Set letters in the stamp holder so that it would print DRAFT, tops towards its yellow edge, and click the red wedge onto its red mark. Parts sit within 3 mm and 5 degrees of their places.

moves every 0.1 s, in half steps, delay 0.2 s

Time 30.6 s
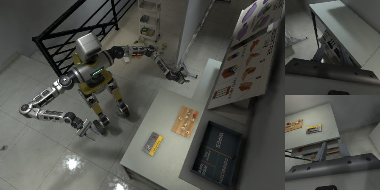C558 R406802355569557456446500416035e298771398 L588840489578558521526501403046e508795537

B500500436
B500500443
B500500450
L501500502 B500500458
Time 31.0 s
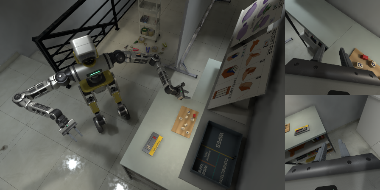C558 R378802355559557443431500428035e281771418 L584839449581558505506501400046e515795513

R503500501 B500500466
L501500502 B500500475
R502500499500498500500 L501500502 B500500485
R502500499 L501500504
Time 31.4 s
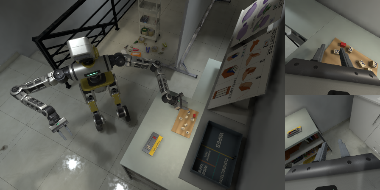C558 R364802357553557437423500436035e274771430 L578839429581558497495500400046e517795500

R502500499
hold
hold
L502502499500500500495
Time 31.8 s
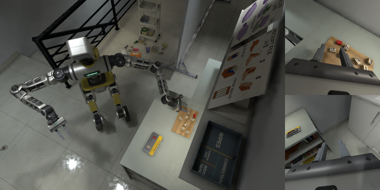C558 R363802357553557437423500436035e273771431 L578839428581558496494500400046e517795499

L511514496e501498491
L518526491500500500496e500500483
L524532489e498504477
L522534490e496508478
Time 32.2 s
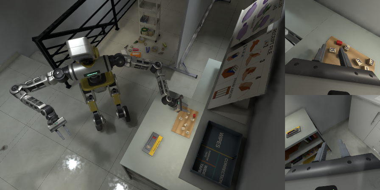C558 R363802357553557437423500436035e273771431 L580842427581558496494500400037e517795497

L517530494500502500500e498504484
L511524496e499502487
L508520499e498502490
L504520499e499502492
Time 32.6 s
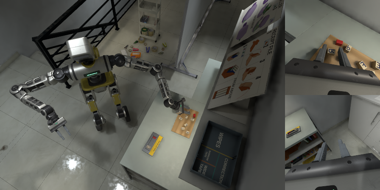C558 R363802357553557437423500436035e273771431 L584849425581558495494501400037e516796493

L502514499
hold
hold
hold
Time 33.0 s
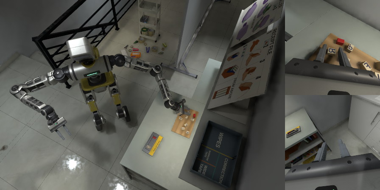C558 R363802357553557437423500436035e273771431 L585852425581558495494500400037e516796492

L500500500498500501464
hold
hold
hold
L500488500
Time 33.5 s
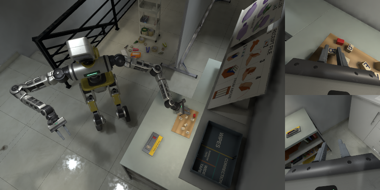C558 R363802357553557437423500436035e273771431 L585852425581559495494499400025e516796492

L500464500
L501448491501504502500
L502448476502512506500
L503460456502522510500
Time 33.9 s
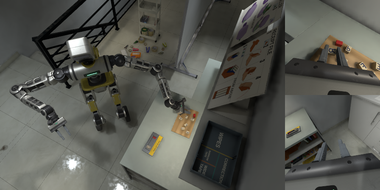C558 R363802357553557437423500436035e273771431 L585845424580559494492500400025e517794493

L503472441501528513500
L502482433503532514500
L503484430503536514500
L503484430503536514500
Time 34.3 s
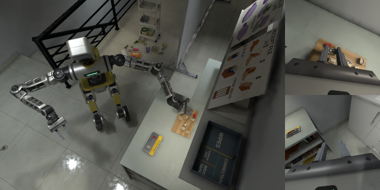C558 R363802357553557437423500436035e273771431 L585839413572566480473500404025e518792489

L502484431505536513500
L499484434507536512500
L497486437509536512500
L491486442507536508500
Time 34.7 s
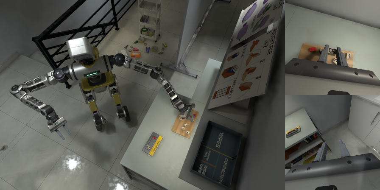C558 R363802357553557437423500436035e273771431 L586835398557574465448499414025e516790478

L478488448507536506500
L469492458504538505500
L461494466503538503500
L455498472502538499500
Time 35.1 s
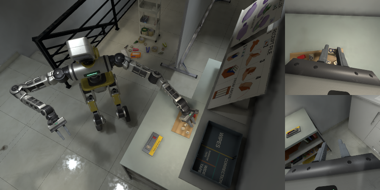C558 R363802357553557437423500436035e273771431 L582833386541579455427499432025e513787467

L446498476499538498500
L440502484497538499500
L434502491496538500500
L430504495496538500500
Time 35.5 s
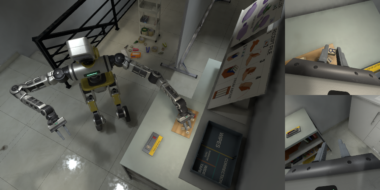C558 R363802357553557437423500436035e273771431 L570832381528579445411500455025e514789470

L426506498493538498500
L423508501491538499500
L420506505491536499500
L417506508491536499500
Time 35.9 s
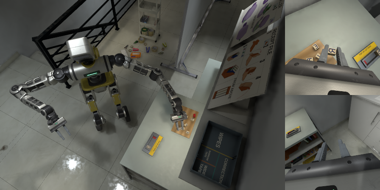C558 R363802357553557437423500436035e273771431 L554834380512575435402500482025e516793481

L417508508490534502500
L418510510488532502500
L418510514488532502500
L418508516488532502500
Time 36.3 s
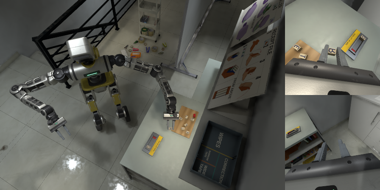C558 R363802357553557437423500436035e273771431 L536835382494570429400500508025e517795490

L418510516488532502500
L421510517489530504500
L422510519489528504500
L430508518491524504500
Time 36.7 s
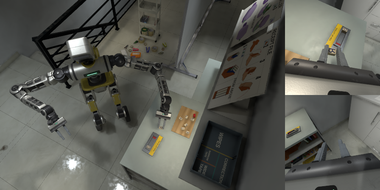C558 R363802357553557437423500436035e273771431 L518837386476563426405500531025e516796496

L446506514493520503500
L467504508495514504500
L484504504
hold
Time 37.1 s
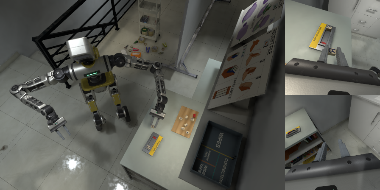C558 R363802357553557437423500436035e273771431 L506839389463558427411500545025e516798500

hold
hold
B504500496
B513500486
B522500477
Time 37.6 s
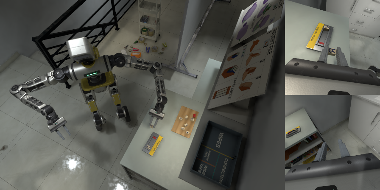C558 R363802357553557437423500436035e273771431 L506839389463558428411500545025e516798499

B522500478
B513500489
B511499495
B519499494
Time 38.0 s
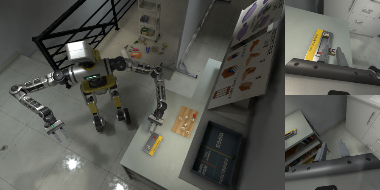C558 R358803351549557434420500440035e273771430 L502839374459558430414499550025e518798484

B526500491
L500504496502500499500 B522500493
hold
hold
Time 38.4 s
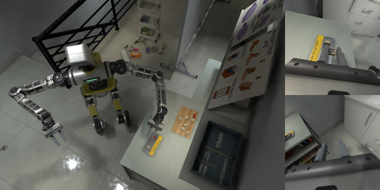C558 R357803343548557433419500442035e274771423 L502839364457558431415499552025e520798473

hold
hold
hold
hold
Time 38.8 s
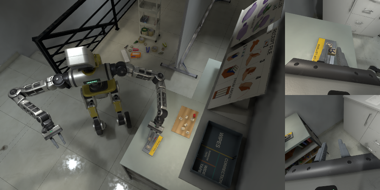C558 R357802343548557433418500442035e273771423 L502839363458558431415500552025e520798473

L497510486
L495522470
L495522470
L498518477499500498500
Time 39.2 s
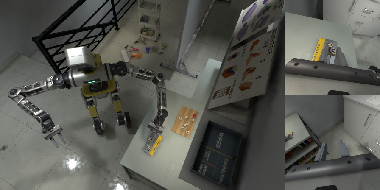C558 R357802343548557433418500442035e273771423 L501841361457558431415500552025e519800469

L499518487
L500520494
L499518498
L500518500
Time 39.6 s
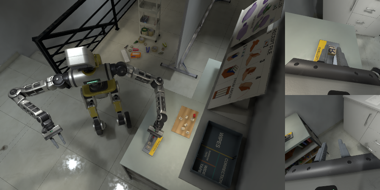C558 R357802343548557433418500442035e273771423 L501845357458559431415500552025e517804466

L500518500
L500516500
L499512498
L499510496
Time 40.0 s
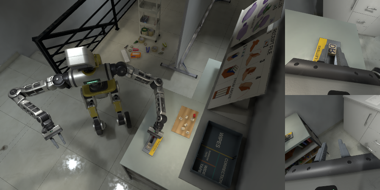C558 R357802343548557433418500442035e273771423 L501849357458559431415500552025e516805465

L496508495
L496504495
hold
L499502498
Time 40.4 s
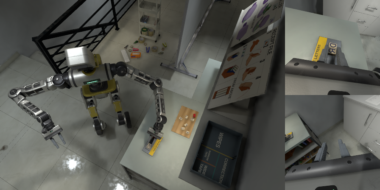C558 R357802343548557433418500442035e273771423 L500851356458559431415500552025e515806464

hold
hold
L499502498500500500511
hold
hold
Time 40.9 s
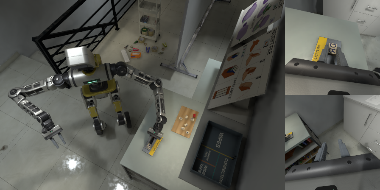C558 R357802343548557433418500442035e273771423 L500851356458559431415500552036e515806464

hold
L500486500
L500464500
L507452502502494499500
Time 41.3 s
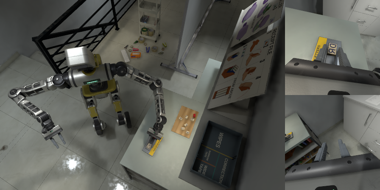C558 R357802343548557433418500442035e273771423 L500850356458559431415500552036e516806464

L520456503506482498500
L529468504507474497500
L534482506509468496500
L537488507509466496503
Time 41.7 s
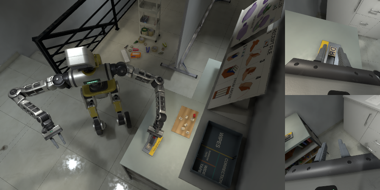C558 R357802343548557433418500442035e273771423 L504841356467562429409500542036e519799467

L537490507509464496500
L538490509512464498500
L540490508513464499500
L538492509513464499500
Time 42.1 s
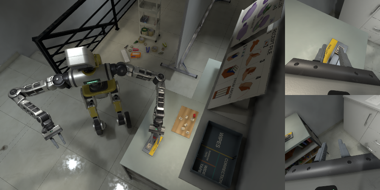C558 R357802343548557433418500442035e273771423 L512838358488568428401500517039e522794469

L538490509511464500500
L538490511511462500500
L537492512511464500500
L536492510510464503503
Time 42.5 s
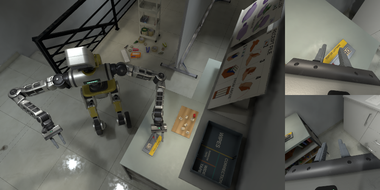C558 R357802343548557433418500442035e273771423 L521837360507574433401500489039e522793469

L535492512510464503500
L534494515508464503500
L534494515505462502500
L532496518505462502500
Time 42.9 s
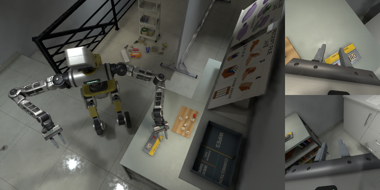C558 R357802343548557433418500442035e273771423 L528835363523579442407500463042e522793467

L531496518504464500500
L529498521503464501500
L527498522503462501500
L527500522500462500500
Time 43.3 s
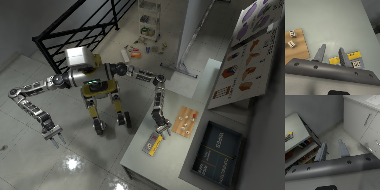C558 R357802343548557433418500442035e273771423 L535834367537580453421500438042e521794465

L527500522500462500500
L526502524500462500500
L526502524499464498500
L525502527499464496500
